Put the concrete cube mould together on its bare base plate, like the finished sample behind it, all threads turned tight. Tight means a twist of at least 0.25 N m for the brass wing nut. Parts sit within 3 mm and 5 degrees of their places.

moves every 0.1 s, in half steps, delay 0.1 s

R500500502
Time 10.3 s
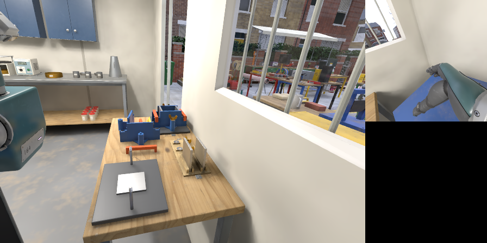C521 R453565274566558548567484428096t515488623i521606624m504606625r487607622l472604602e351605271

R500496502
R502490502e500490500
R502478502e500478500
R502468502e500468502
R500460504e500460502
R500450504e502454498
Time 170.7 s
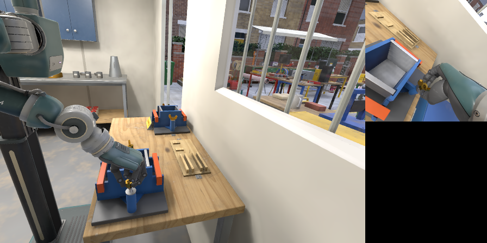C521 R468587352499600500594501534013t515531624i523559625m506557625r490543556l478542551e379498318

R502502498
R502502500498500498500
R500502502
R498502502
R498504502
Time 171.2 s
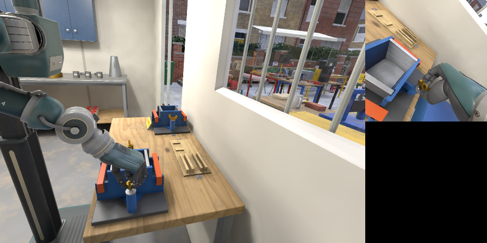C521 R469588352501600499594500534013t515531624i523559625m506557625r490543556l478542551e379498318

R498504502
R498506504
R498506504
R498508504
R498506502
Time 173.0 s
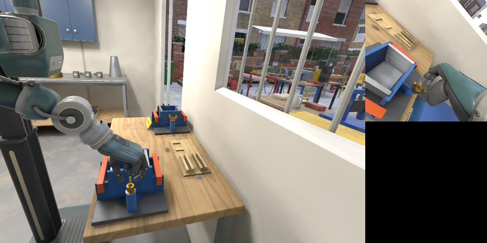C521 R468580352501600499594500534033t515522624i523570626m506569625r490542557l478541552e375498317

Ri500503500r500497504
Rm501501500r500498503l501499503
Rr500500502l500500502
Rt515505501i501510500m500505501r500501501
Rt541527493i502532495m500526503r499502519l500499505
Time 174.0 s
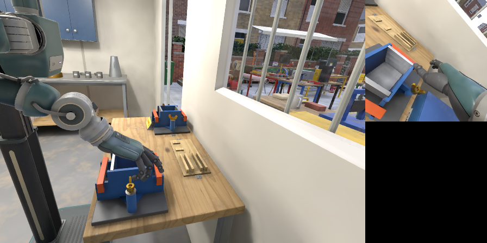C521 R469580352501600499594500534035t568592582i526639601m505644611r483619616l460593604e375498317

Rt495503499i501497504m500492507r500510492l500509493
Rt496492511i502488511m500448521r501480512l501492506
Rt489485516i502475519m500403497r504424512l507460513
Rt480480516i502479515m501407455r507400474l516427491
Rt479484509i501480511m502444442r506426441l517432461
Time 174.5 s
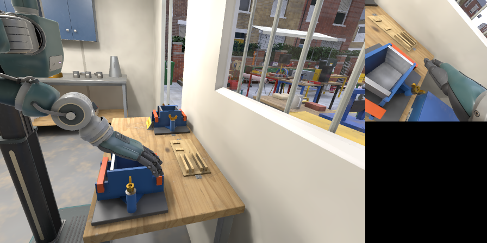C521 R469580352501600499594500534000t551592588i528624614m503571620r485589620l463591604e375498317

Rt486491503r503472445l517464454
Rt493497500m500499487l507495471
Rt499497501m500500493l500500491
R496498500500498502500t500498501m500501495r500500498l500500496
R493492485493490511500t500498501r500500499l500500498
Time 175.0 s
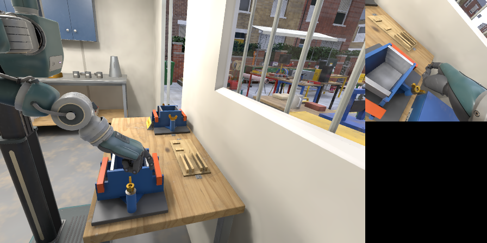C521 R469580352501600499594500534000t533580594i529610621m506539566r490538559l478537558e375498317

R489488471486480525500t500499500l500500498
R488484463483472534500t499500500l500500498
R486488462484470539500
R489496469489474531500
R490504479492482521500
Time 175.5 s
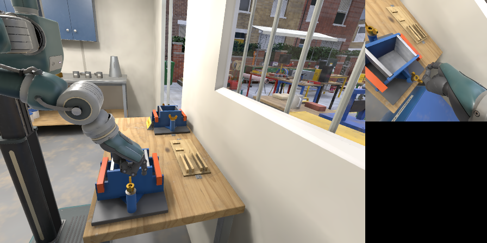C521 R465577343478596485582526551000t533578594i529610621m505540564r490538559l478537554e383497318

R493504489495492512500
hold
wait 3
R498500502
hold
R496500500
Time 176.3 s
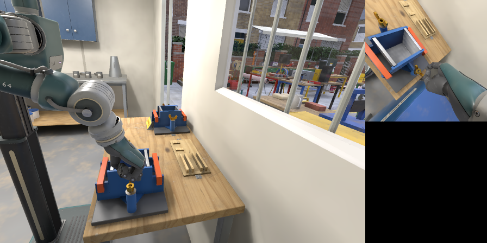C521 R464578340472594481577534554000t532578594i529610621m505540564r490538559l478537554e385497319

hold
hold
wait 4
R496512502
R496528502498500500500
R496534500
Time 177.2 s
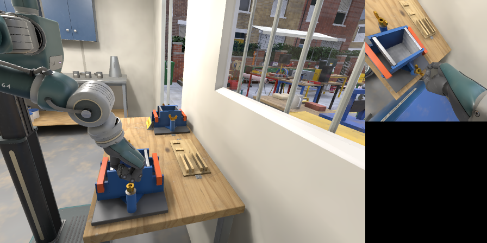C521 R464580340472594481577534554000t532578594i529610621m505540564r490538559l478537554e386497319

R496528496
R493518489
R487510485
R476504482
R465500485
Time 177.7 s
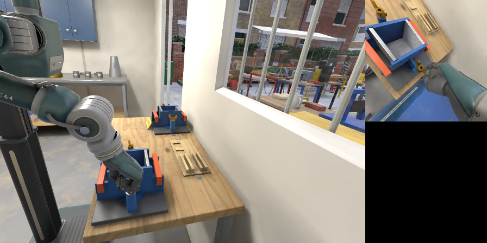C521 R463586337472594481577534554000t532578594i529610621m505540564r490538559l478537554e385497319

R456498498
R453500511i500498501
R461500530
R478498544
R501498550i503497502
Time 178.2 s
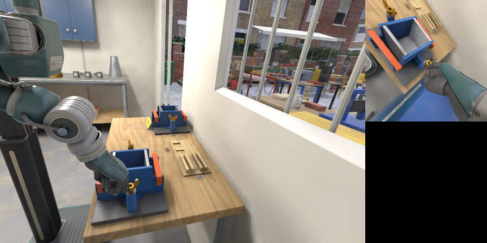C521 R454586339472594481578534553000t532578594i526611621m505540564r490538559l478537554e378497317

R522500546
R539500530i504501500
R549498509i502501500
R544498484
R531498467i499502499
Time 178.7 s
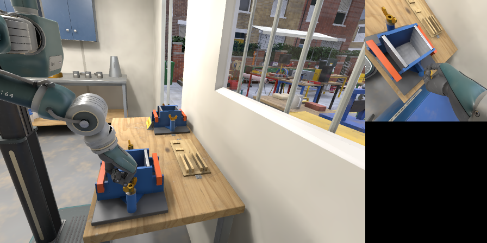C521 R461586345472594481577534554000t532578594i532606623m505540564r490538559l478537554e387497319

R506498456
R484498456i498501499
R465498466i498503499
R453498485i497500500
R453498509i497497501e462502494
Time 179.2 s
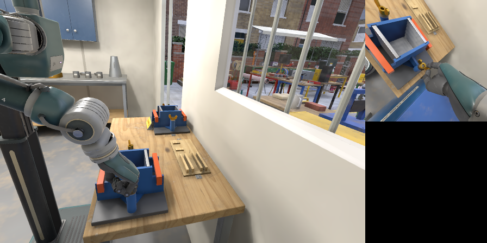C521 R459586336472594481577534554000t532578594i531616619m505540564r490538559l478537554e381497318

R461500532i498494502e474504497
R479500548e496504500
R499500554i503495502
R524500545i503498501
R541500530i503501500
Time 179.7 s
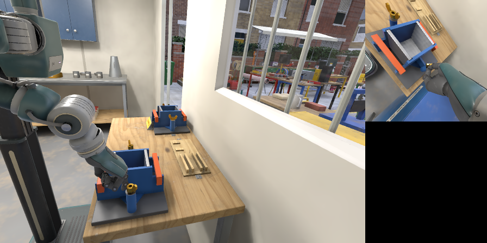C521 R454586343472594481578534553000t532578594i524605623m505540564r490538559l478537554e380497318

R550500505i504503499
R546498482i503507497
R530498463i500505498
R508498455i500504498
R482498458i499503499
